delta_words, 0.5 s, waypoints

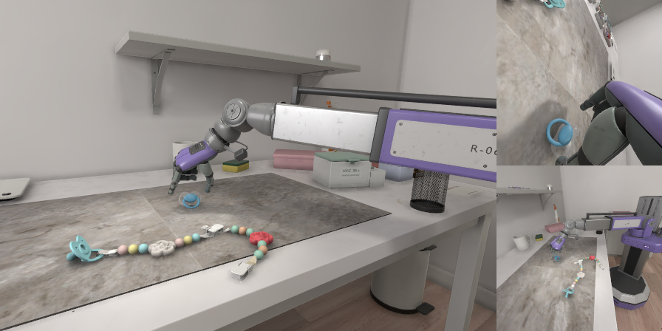R -146 205 697, -14 91 38, -94 -1 -33, 49, tips 15 1 122, 15 93 121, 6 37 87, -8 32 78, -18 32 71. Camera 255, 0 20 98, 100 -2 0

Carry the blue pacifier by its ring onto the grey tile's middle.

R right 2 down 27 near 3 tipaway 0 close 23t500515500i500481501m500500500r500500500l501501500
